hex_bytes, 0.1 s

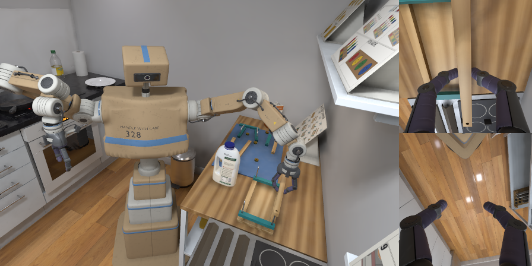R -485 580 710, 0 100 -1, 74 0 -67, 62, tips 0 -40 146, 0 39 147. L 421 708 764, -1 100 0, 90 1 -43, 15, tips 0 15 145, 0 -16 146. Base. Camera 837, 4 50 87, 100 -7 0

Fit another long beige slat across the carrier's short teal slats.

8008008008008008008218008008008008008008007FE811800800800FEF800800800800800800800800800
